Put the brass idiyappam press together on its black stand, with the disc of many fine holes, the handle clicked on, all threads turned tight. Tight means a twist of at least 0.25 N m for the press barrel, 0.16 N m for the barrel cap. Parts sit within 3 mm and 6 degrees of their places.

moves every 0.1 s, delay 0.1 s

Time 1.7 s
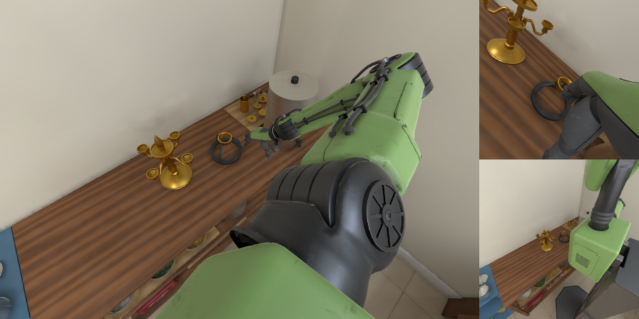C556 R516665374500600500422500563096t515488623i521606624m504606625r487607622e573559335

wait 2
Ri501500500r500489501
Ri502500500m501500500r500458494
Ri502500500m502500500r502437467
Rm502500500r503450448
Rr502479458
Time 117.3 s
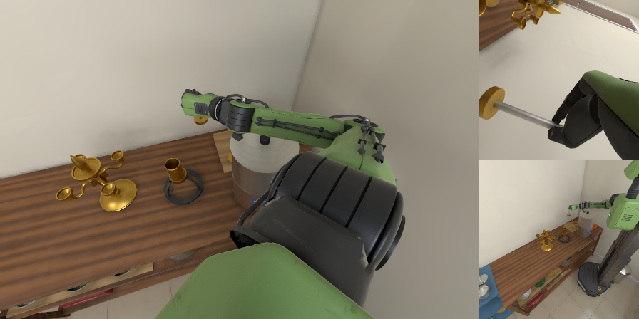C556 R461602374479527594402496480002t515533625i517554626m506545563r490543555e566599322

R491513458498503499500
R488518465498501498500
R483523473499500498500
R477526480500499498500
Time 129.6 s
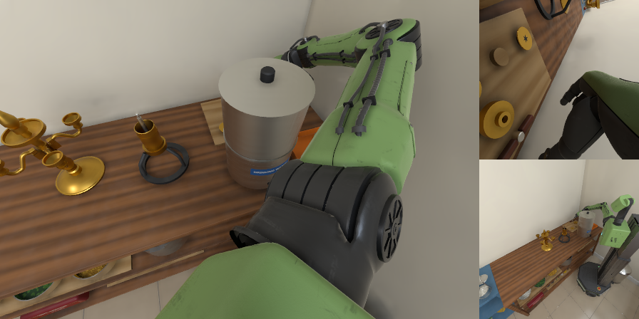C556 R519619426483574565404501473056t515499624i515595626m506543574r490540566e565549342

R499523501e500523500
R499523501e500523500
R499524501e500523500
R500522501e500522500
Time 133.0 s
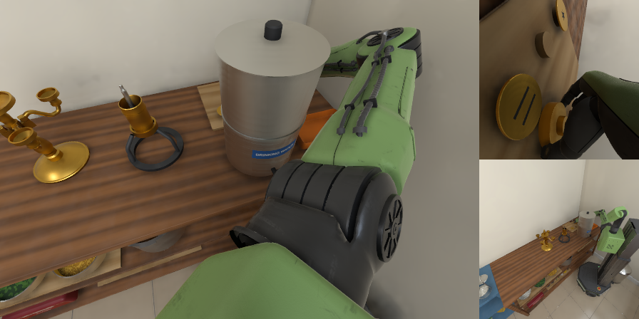C556 R519626426495575566400500492041t516508625i516585626m507543568r490540560e567551340

R500485499e501487499
R499481499t500518498m500500497r500501498e501482500
R499478499e500480500
R500475499m500501498r500501498e500478500
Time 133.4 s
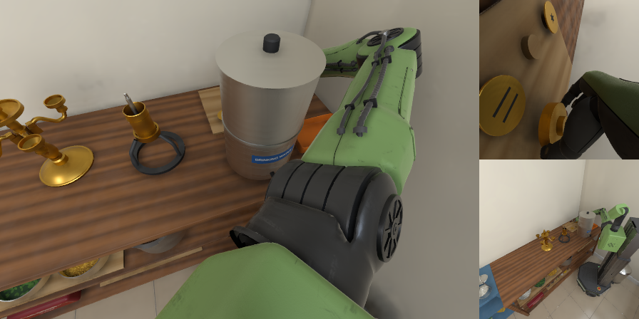C556 R518626426495575566400500492041t516508624i515585625m507543565r490541558e567551340

R500471499e499476501
R500471499e499475501
R500474498t499518499m500501499r500501499e500477500
R501476498501501500500e500478500
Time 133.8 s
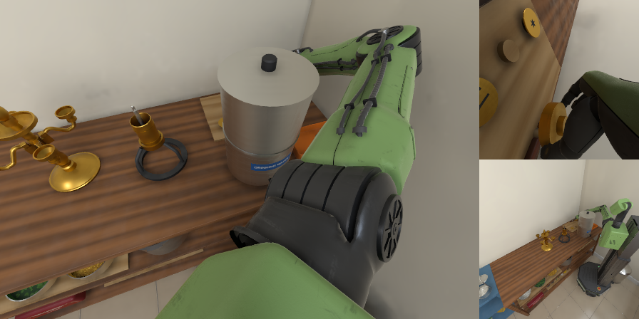C556 R518625426494575566400500491042t516508624i515585625m507545564r490542556e567550341

R501476498e501478500
R500474498e500477500
R500474497e499477500
R500475497e499477500
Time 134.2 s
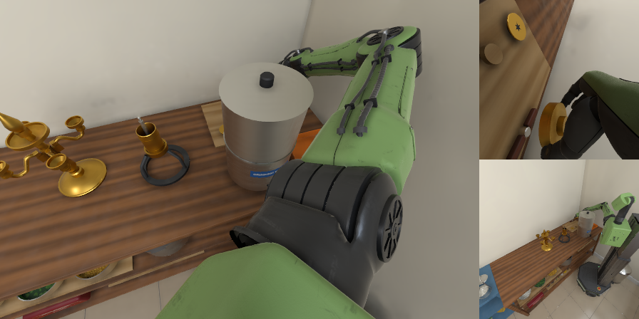C556 R518625426494575566400499492042t515508624i515585625m507545563r490543555e567550341

R501476497e500477500
R501475498e500477500
R501474498e499477500
R500474497e499477500
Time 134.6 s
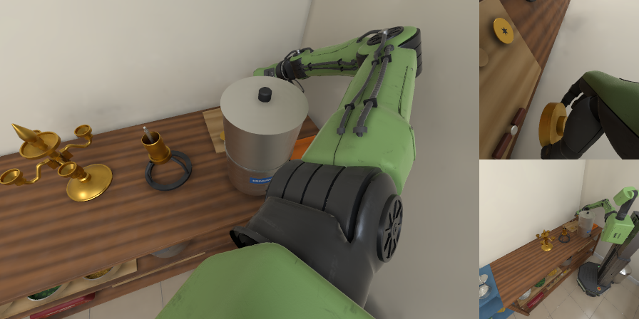C556 R518625426494575566400499492042t515508624i515585625m507545563r490543555e567552341

R500476497e500477500
R500476497e500478500
R501474498e499477500
R501474498e499476501
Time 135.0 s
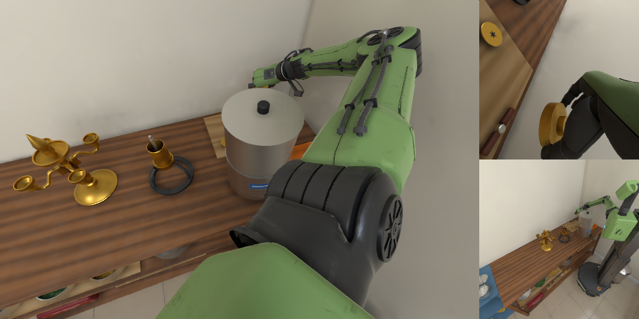C556 R518625426494575566400499492042t515508624i515585625m507545563r490543555e567550341

R500475498e500477500
R500475497e500477500
R500476497e500477500
R501475498e499477500
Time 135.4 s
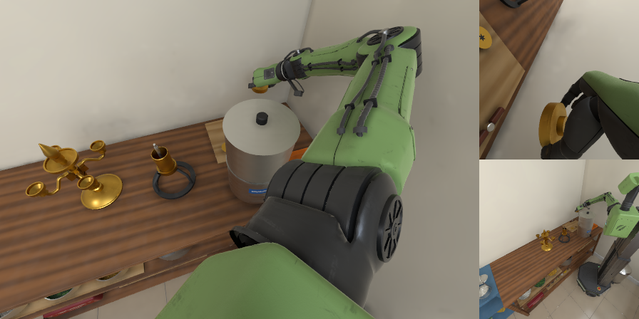C556 R518625426494575566400499492042t515508624i515585625m507545563r490543555e567550341

R501475498e500477500
R500475498e500477500
R500475497e500477500
R500475497e500477500
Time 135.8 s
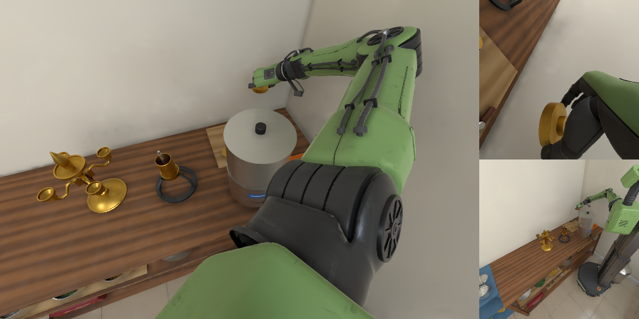C556 R518625426494575566400499492042t515508624i515585625m507545563r490543555e567550341

R500477498e500478500
R500480498e501479499
R500485498e501484499
R500489499e500490500
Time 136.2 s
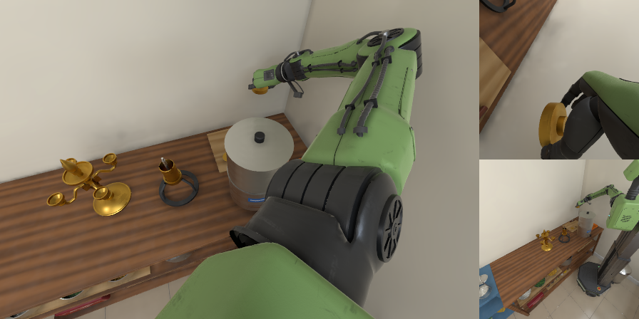C556 R518626426495574567400500492042t515508624i515585625m507545563r490543555e567551340

R500494500
hold
hold
hold
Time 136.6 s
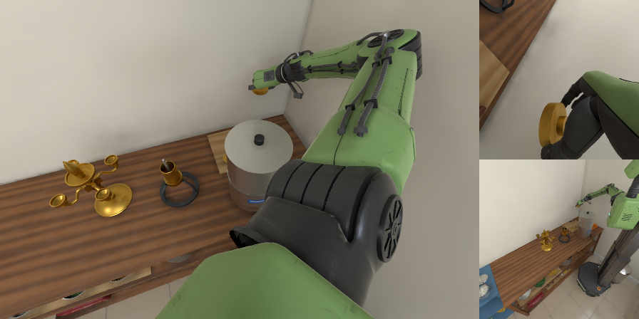C556 R519626426495574567400500492042t515508624i515585625m507545563r490543555e567551340

hold
R490497497499503501500
R480496495498507503500
R469494491498510505500
R463493488498512506500
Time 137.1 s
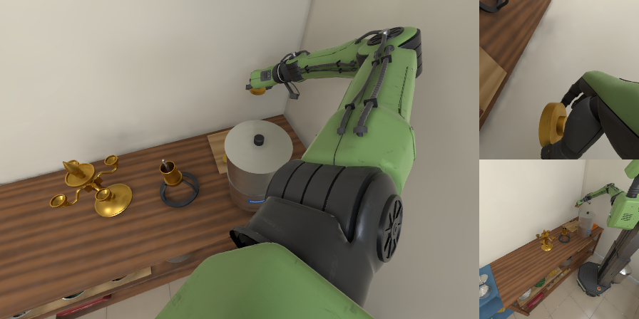C556 R513626424497576565400497499042t515508624i515585625m507545563r490543555e566550341

R462491484499513507500
R464488481500513508500
R466486479502512508500
R469484477504510507500
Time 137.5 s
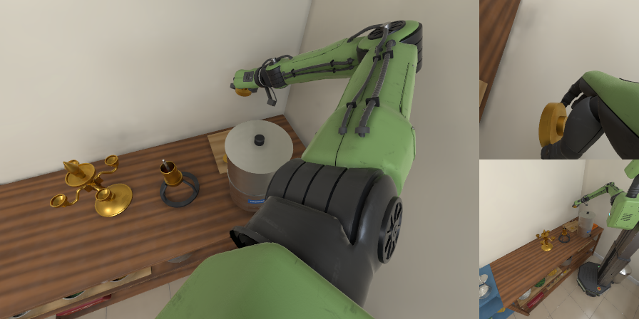C556 R498622417501576565403487518042t515508624i515585625m507545563r490543555e566548341

R473483474506509505500
R476482470507507503500
R480484466507504501500
R484487464507502499500
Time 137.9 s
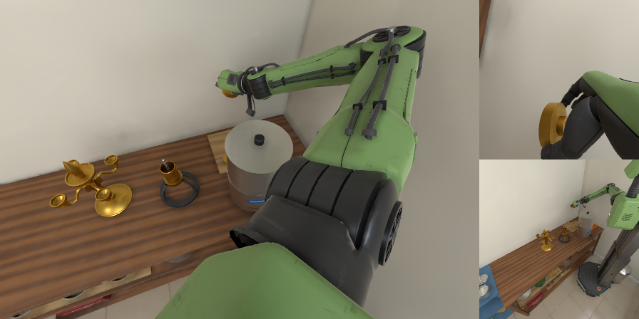C556 R487615406505571571406478528042t515508624i515585625m507545563r490543555e568552339

R487492461507500497500
R488498459506498496500
R487503456505496496500
R484507453504494496500
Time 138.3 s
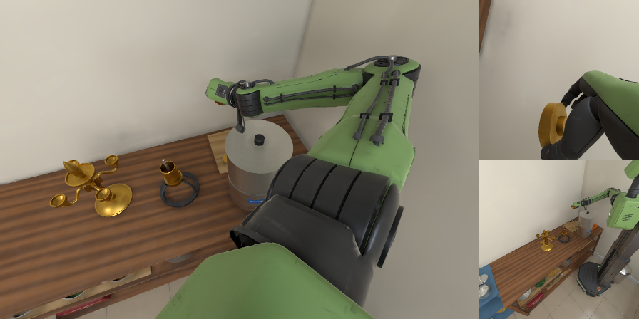C556 R481612389507564577405480525042t515508624i515585625m507545563r490543555e572571334

R481509454503494497500
R479510458501495499500
R478511464500496500500
R476511469499496500500
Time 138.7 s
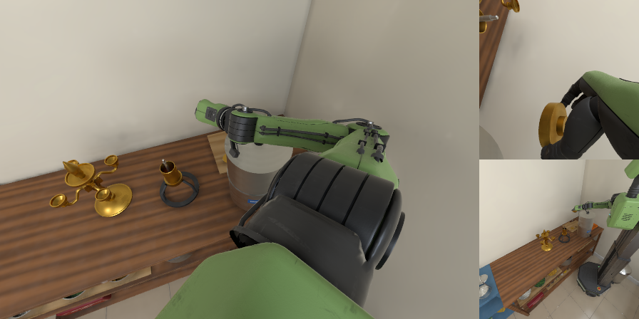C556 R473616371503561579403482518042t515508624i515584625m507545563r490543555e566603318

R473513474498497500500
R469515478496497499500
R463519481495497498500
R457522483494496496500
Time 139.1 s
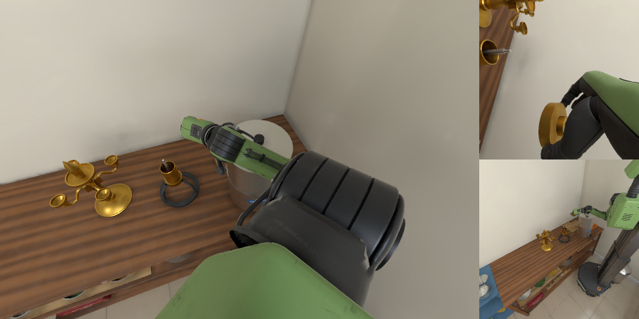C556 R461622361500564577402483514042t515508624i515584625m507545563r490543555e543627299

R453525485493494494500
R451525486494492493500
R452523487494490493500
R456519487495490493500
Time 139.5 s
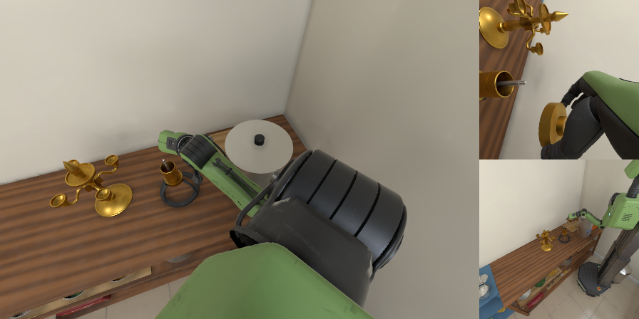C556 R441633355499571571400493506042t515508624i515585625m507545563r490543555e516633286

R465514489496492495500
R475509491498494496500
R487504495499496498500
R496501497
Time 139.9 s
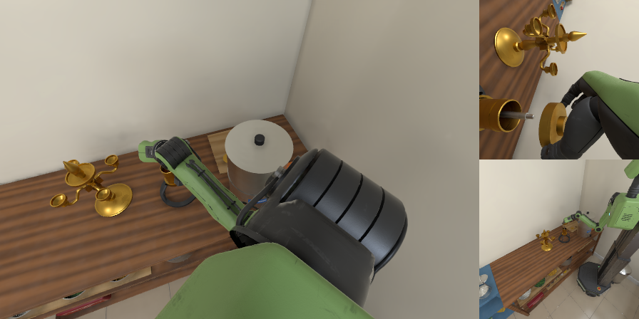C556 R428638351497574567400501495042t515508624i515585625m507545563r490543555e504633283

hold
hold
R500510499
R501520499
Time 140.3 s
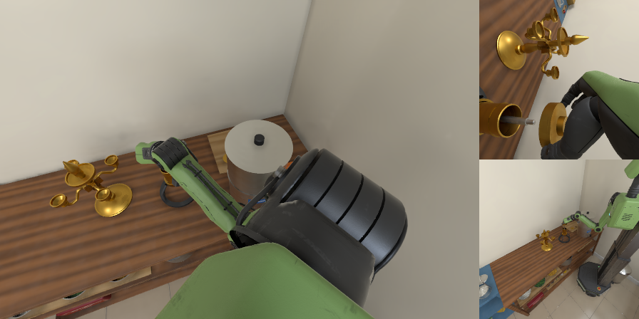C556 R427639351497574567400501495042t515508624i515585625m507545563r490543555e504633282

R501524499
R501520500
R500517499
R500513499
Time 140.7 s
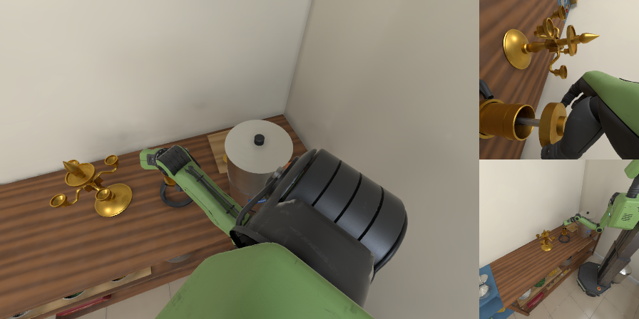C556 R428649351497574567400501495042t515508624i515585625m507545563r490543555e507634280

R500507499
hold
hold
R500499500
R500500500
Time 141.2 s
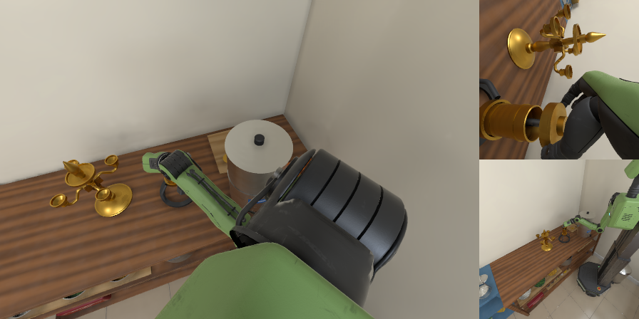C556 R428651350497574567400501495042t515508624i515585625m507545563r490543555e508634279

R500507500
R500514500
R500516500
R500515500
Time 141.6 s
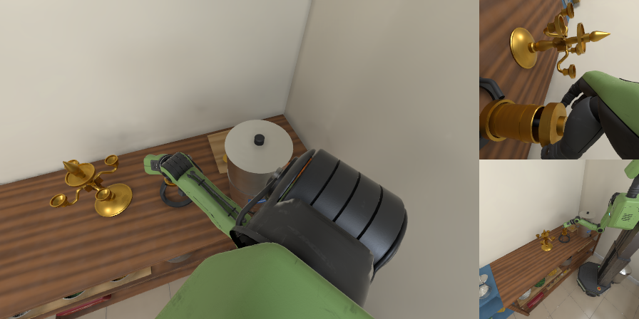C556 R428656351497574567400501495042t515508624i515585625m507545563r490543555e509634279

R500513500
R500510500499501500500
R499504500495503500500
R499500501491506500500
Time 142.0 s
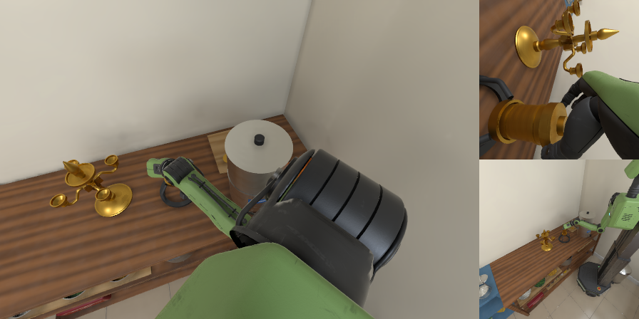C556 R428660351498576565400501497042t514508624i515585625m507545563r490543555e509634279

R499499502489508500500
R499499501490507500500
R500500501495504500500t502518499
R500500500498502500500
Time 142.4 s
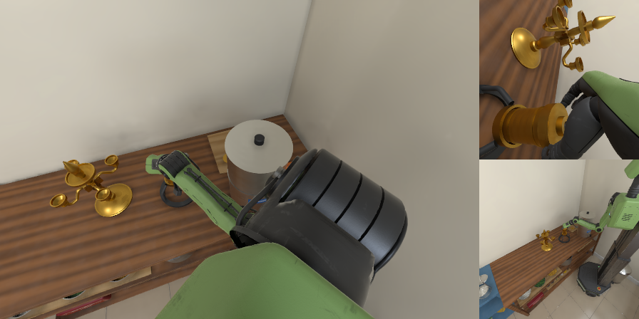C556 R428660351504584555400500506043t514507625i515584625m507545563r490543555e506633282

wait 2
Rt502514499i501488499r500500501
Rt500505500i500496500
R500500499t500499500i500501500r500500501
R499498499499500500500t500498500i500502500r500499500
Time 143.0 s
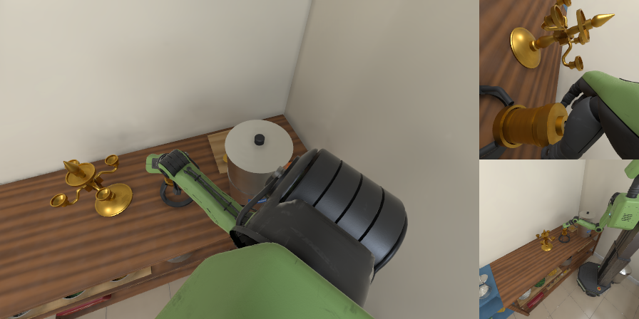C556 R428660351504584554400501506044t515506624i515586625m507545563r490544555e506633283

R499492500498500499500t500497500i500503500r500499500
R499485501496501497500t500496500i500503500
R498478501492502493500t500494500i500507500m500499505r500499505
R497473502489503490500t500496500m500500506
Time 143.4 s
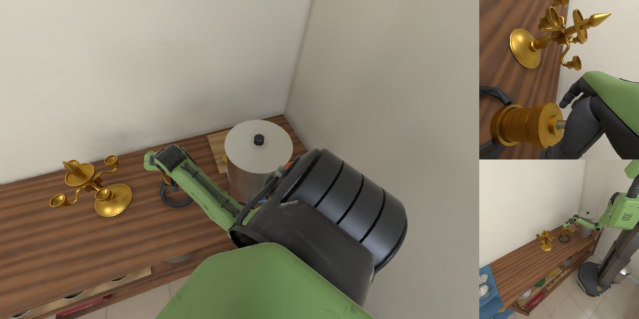C556 R427655351509587549400506508051t515502625i515590625m507545564r490542556e501631286

R497475503489504490500m500500506r500499505
R499481502491503492500m500500506r500499505
R500489501494502495500m500499505r500499505
Rr500499504
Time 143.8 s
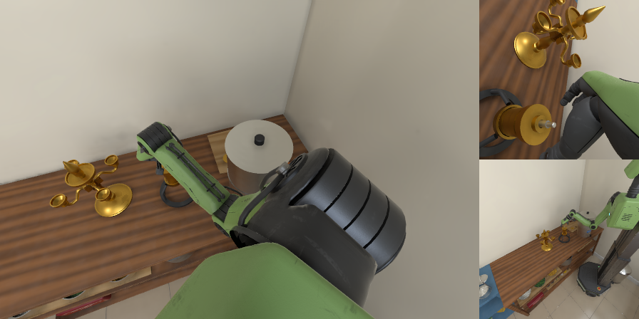C556 R427647351521590537402519510054t514500625i515594625m507544572r490541563e493627293

hold
Rm500500501r500500501
hold
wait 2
R499501500
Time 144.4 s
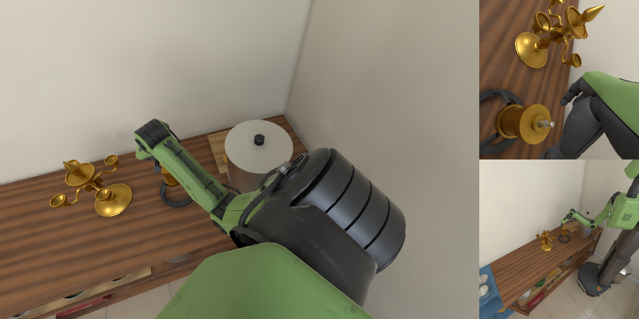C556 R427646351522590537402519510054t515500625i515594625m506544574r490540566e492627294

hold
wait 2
Rt500499500m500500501
Rt500497500i502504500m499501511
Rt501493500i505508500m498509532
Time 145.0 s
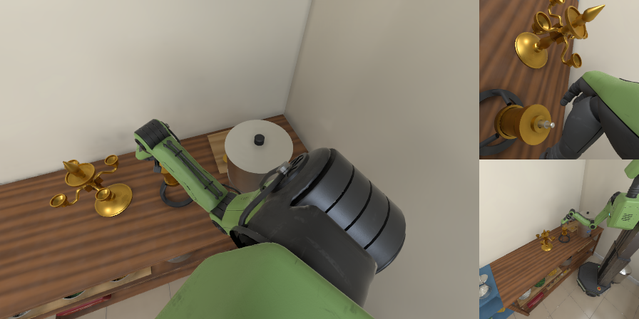C556 R427647351522590537402519510055t514499625i515594625m506544575r490540566e492627294

Rt501490499i506510499m499537546
Rt500492499i507507499m501559537
Rm502545517
Rm502527502
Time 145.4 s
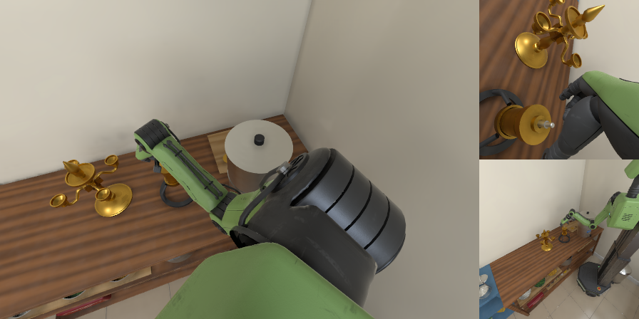C556 R427647351522590537402519510093t515489623i523605624m505589626r490540566e492627294

Rt500499500m500511499
hold
hold
R501507500t500508501i500492501m500490500
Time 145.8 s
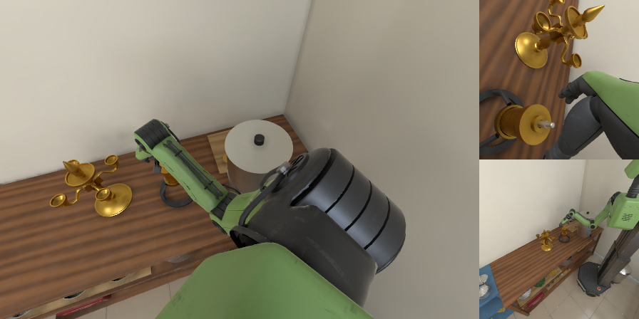C556 R427647351522590537402519510096t515488623i524606624m506606625r490540566e492627294

R501514500t500513501i500488501m500488500
R501518500t500513501i500488500m500488500
R500519500t500504501i499500500m500501500
R500519500t500496500i500498500m500497500
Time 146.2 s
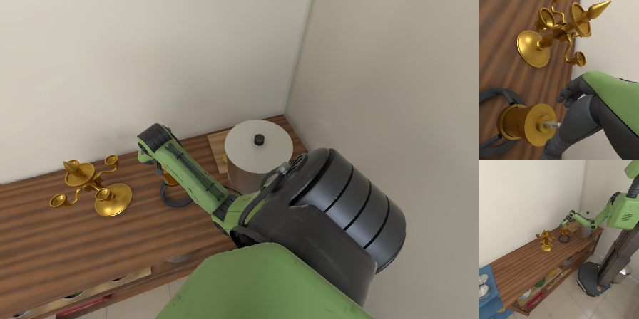C556 R427653351522590537402519510079t515500624i524593625m506594625r490540566e494628292

R499517499t500501499
R500514499t500496499i500496500m500497500
R500511500t500500499i500499500m500499500
R500506500t500501500i500499500m500499500
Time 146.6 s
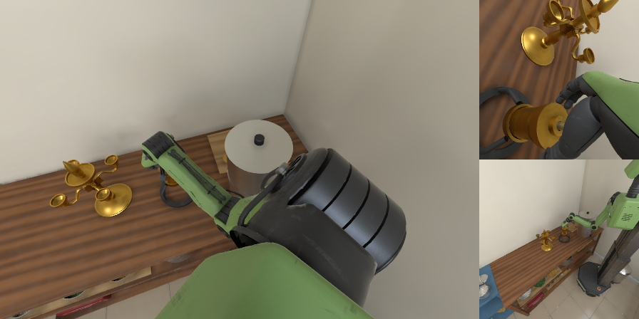C556 R427659351522591536402519510079t515498625i524592625m506592625r490540566e496629291

Rt500507500i500497500m500497500r500500499
Rt500504500i500495500m500495500r500500501
Rt500503500i500495500m500495500r500500501
Rt500503500i500495500m500495500
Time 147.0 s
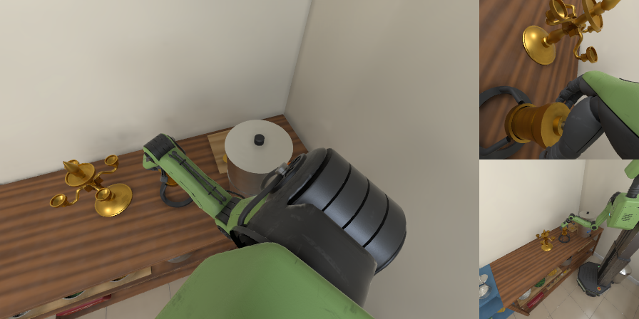C556 R427660351522591537402519510072t515502625i524589625m506589625r490540565e496629291

R500500500t500503500i500495500m500495500
Rt500503500i500499500m500495500
Rt500503500i500501500m501500500
Rt500501500i500499500m500499500
Rt500506500i500496500m500497499r500500498
Rt500510500i499493500m500494499r500500497
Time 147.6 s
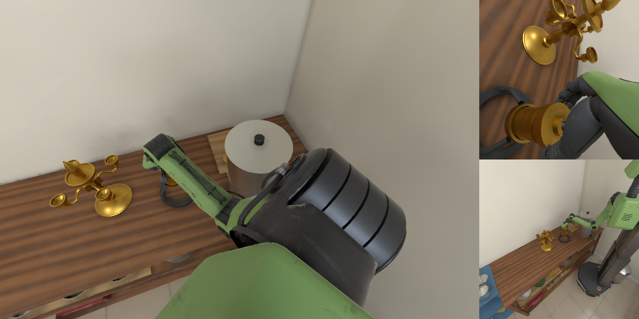C556 R427660351522591537402519510063t515506625i524585625m506584625r490540565e496629291

Rt500510500m500493499r500500497
Rt501511500i499493500r500500497
Rr500500497
R500499501497504500500r500500497
R500499502494511501500r500500497
R500499503489522503500
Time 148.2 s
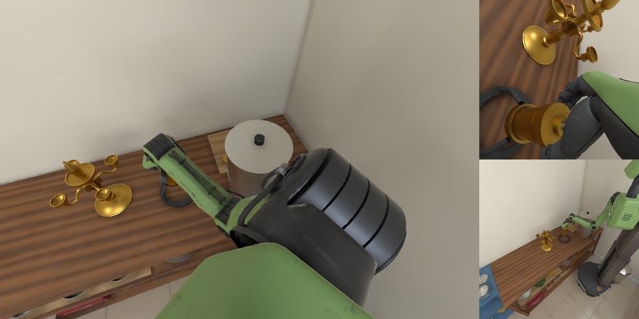C556 R427660351523592533403520514063t515506625i524584626m506584625r490541561e495628292

R500499504484532505500r500501497
R501499505483540508500
R502499505483544510500
R503499504485547513500r500501498
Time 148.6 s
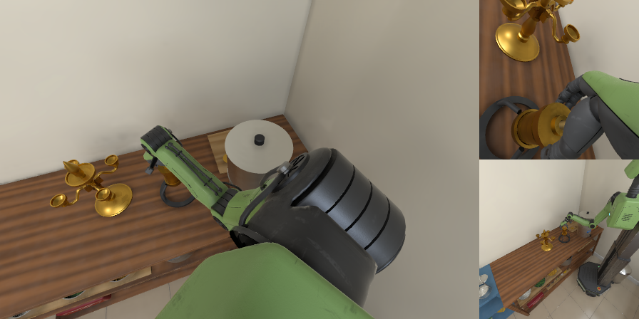C556 R427660352522598500418519554063t515506625i524584626m506583625r490541557e493625298

R504500503487547515500
R505501501489545518500
R505501500491541519500
R505501499493533518500
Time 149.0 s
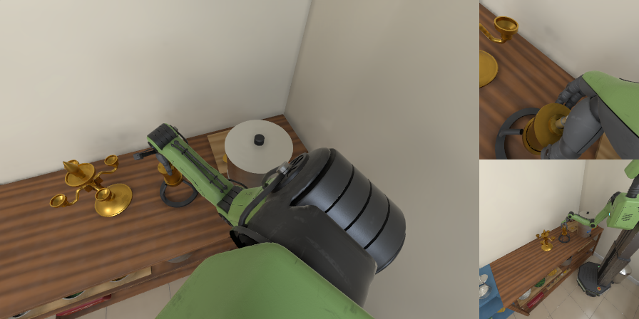C556 R428660352490597477464518591062t515506625i523584626m506584625r490542556e500628297

R504501498496524515500t501509500i500496500m500495500r500501500
R502501498498514510500t500503500i500499500m500498500r500501500
R500501499499504503500t500499500i500501500m500501500r500499500
R497500499501490493500t500498500i500502500m500502500r500499500
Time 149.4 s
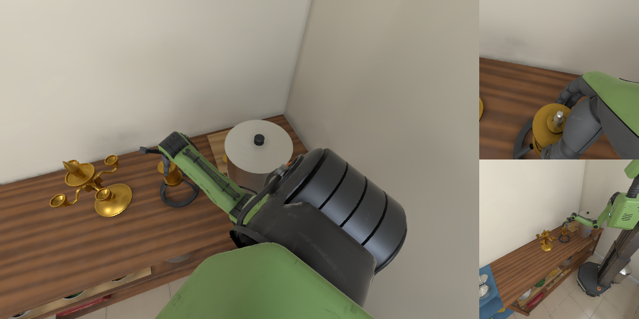C556 R428660352465591479489519598064t514506625i524584626m506585625r490543556e505630294

R495500499503477485500t500497500i500503500m500503500
R493499499506466481500t500496500i500504500m500503500
R493499499508458480500t500498500
R494499498511454482500i500504500m500504500r500499503
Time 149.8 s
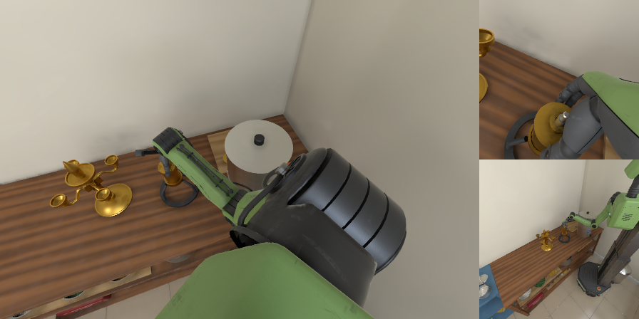C556 R428660352495597477458518589071t514502625i524588626m506588625r490542556e496626298

R496499496513453484500r500499505
R498500495515453487500r500499507
R498500495517454489500t501503500i500497500m500495501r500499508
R499501494518460492500
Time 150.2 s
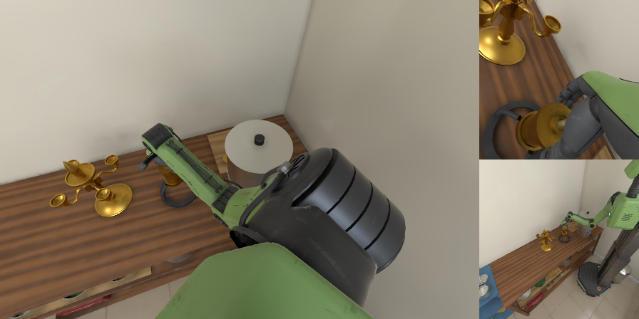C556 R427660352524597505414519547074t514502625i524591626m506592625r490541562e493626296

R500501495516468495500t500504500m500495500
R501501496512478497500t500504500i500497500m500495500
R501500498507488499500t500499500i500497500m500495500
R500500501500500500500i500497500m500500499
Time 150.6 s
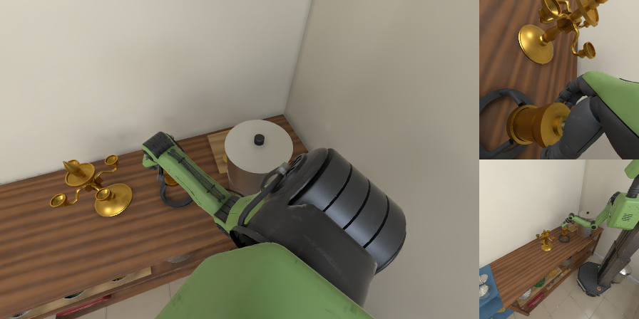C556 R427660351522591535403519512066t515505625i524587626m506585626r490540566e496629291

R499500502494509501500t499500500i500501500m500499500
R500499503488521503500t500506500i500499500m500497499r500500499
R500499504484532505500t500511500i499497500m500495500r500500497
R501499505482540508500t501512500i499496500m500494499
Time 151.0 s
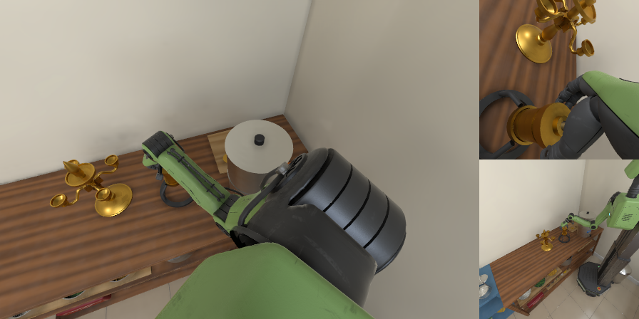C556 R427660351525594524405519524066t515505625i524587626m506585625r490540566e494627294

R502499505483544510500m500493499r500500497
R503500505485547513500t501511500i500495500m500492499r500500497
R504500503487547515500
R505500502489545517500i500496500r500500497
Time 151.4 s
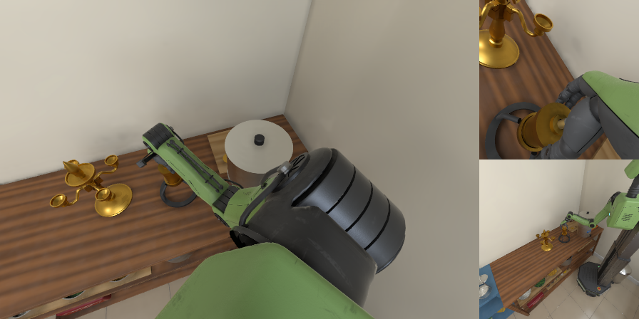C556 R427660352509598484439518577063t515507625i524585626m506584625r490540562e496626298

R505501501491541519500
R505501499494533518500r500501497
R504501499496524515500t501509500i500498500m500495500
R502502499497514509500t501503500i500499500m500498500r500500501
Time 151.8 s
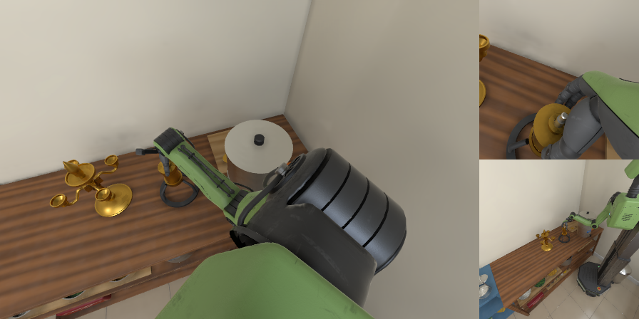C556 R428660352473593477482518597062t514507625i524584626m506585625r490541558e504630295

R500501499499504503500t500499500i500501500m500501500
R497501499501490493500t500497500i500502500m500502500
R495500500503477485500t500496500i500503500m500503500
R493499500506466481500t500496500i500504500m500503500
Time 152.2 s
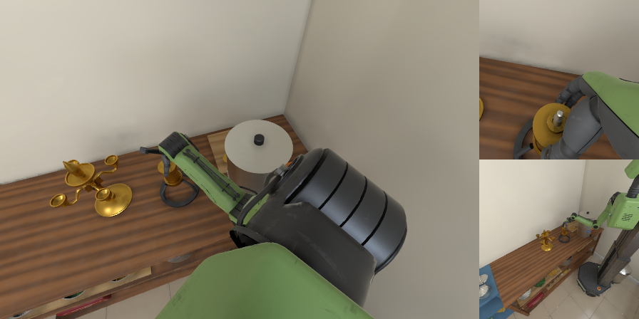C556 R428660352475594477480519596067t514505625i524586626m506587625r490541560e501629296

R493499499509458480500t500499500i500504500m500504500r500500501
R494499497511454482500t500499500r500500503
R496499496513453484500i499502500r500500504
R498500495515453487500t501500500r500500504
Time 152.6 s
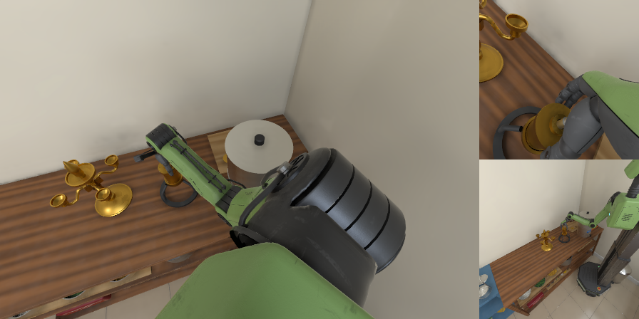C556 R427660352514598487433519571074t514502625i524590626m506591625r490540562e494626298

R498500494517455489500t501503500i500498500m500495501r500500504
R499501494517460492500
R500501495516467495500t500503500m500495500r500500501
R501500497512478497500t500503500i500497500m500495500
